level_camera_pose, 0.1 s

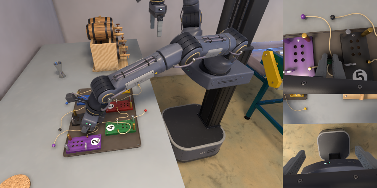R 69 288 853, 0 100 0, -22 0 98, 110. L -227 521 419, -47 88 2, 4 0 100, 10. Camera 1391, -1 64 77, 100 1 0
R517572463500600500478500598110 L443630355453588502504500600010

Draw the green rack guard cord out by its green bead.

L443630355453588502504500600000
